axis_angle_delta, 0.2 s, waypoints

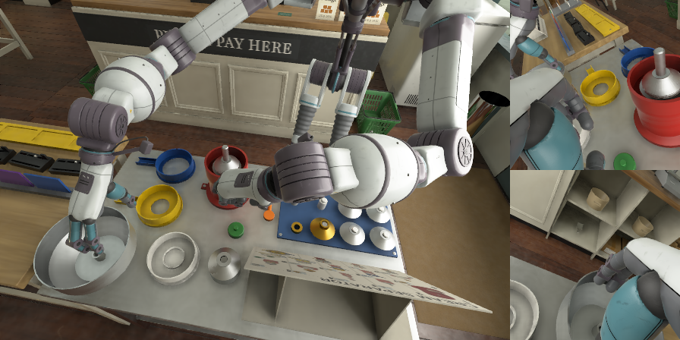R 875 -382 156, 0 0 -100, 100 3 0, 107, tips 21 -6 153, 30 121 154, 6 121 155. L 717 -110 191, -16 -2 -99, -16 99 1, 18, tips 24 -32 133, 25 -85 135, 9 -54 93. Camera 1017 26 712, -60 -22 -77, -37 93 3

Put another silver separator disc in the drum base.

right position: 0.0 0.1 0.1; gripper: 10.7; thumb: 0.0 0.0 0.0; index: 0.0 0.0 0.0; middle: 0.0 0.0 0.0
left position: 0.0 5.5 0.0; rotation: 0.51 -0.72 0.48 0.2; gripper: 1.8; thumb: 0.0 0.0 0.0; index: 0.0 0.0 0.0; middle: 0.0 0.0 0.0
